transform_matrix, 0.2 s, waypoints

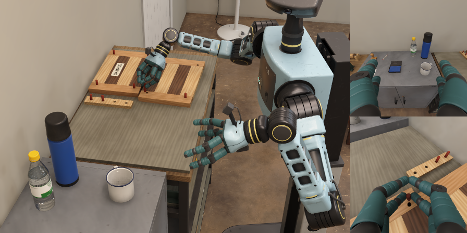R 514 -393 99, 55 54 -64, 70 -71 0, 0, tips 19 -6 131, 19 7 130, -19 11 131, -19 -11 132. L 386 373 407, 90 -24 -38, -27 -96 -4, 112, tips 19 66 131, 19 -66 131, -19 -66 131, -19 66 131. Base. Camera 507 1335 1222, -6 -80 -60, -100 8 -1
right matrix: 0.453 0.700 0.552 0.514 0.448 -0.714 0.538 -0.393 0.771 0.003 -0.637 0.099; gripper: 0.000; thumb: 0.019 -0.006 0.131; index: 0.019 0.007 0.130; middle: -0.019 0.011 0.131; ring: -0.019 -0.011 0.132
left matrix: 0.354 -0.269 0.896 0.386 -0.134 -0.962 -0.236 0.373 0.926 -0.037 -0.377 0.407; gripper: 0.112; thumb: 0.019 0.066 0.131; index: 0.019 -0.066 0.131; middle: -0.019 -0.066 0.131; ring: -0.019 0.066 0.131
base: 0.000 0.000 0.000

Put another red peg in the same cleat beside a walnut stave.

right matrix: 0.456 0.703 0.546 0.512 0.449 -0.711 0.541 -0.395 0.768 -0.001 -0.640 0.097; thumb: 0.019 -0.004 0.130; index: 0.019 0.003 0.129; middle: -0.019 0.005 0.129; ring: -0.019 -0.004 0.129
left matrix: 0.353 -0.269 0.896 0.386 -0.134 -0.962 -0.236 0.373 0.926 -0.036 -0.376 0.407
